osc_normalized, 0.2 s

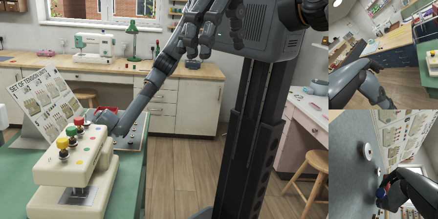R 379 -475 31, -67 -37 -65, 35 -92 16, 14, tips 17 24 123, 25 65 125, 6 44 74, -13 40 66. L 548 258 542, 0 0 -100, -100 0 0, 96, tips 17 13 122, 29 -106 123, 6 -107 125, -18 -107 121. Camera 858 515 597, -59 -70 -40, -78 62 6

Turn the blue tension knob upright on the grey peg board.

[0.000, 0.000, 0.000, 0.000, 0.000, 0.000, 1.00, 0.005, 0.025, -0.006, 0.000, -0.021, -0.006, 0.000, 0.000, -0.006, 0.000, -0.006, -0.006, 0.000, 0.000, 0.000, 0.000, 0.000, 0.000, -1.00, 0.000, 0.000, 0.000, 0.000, 0.000, 0.000, 0.000, 0.000, 0.000, 0.000, 0.000, 0.000]
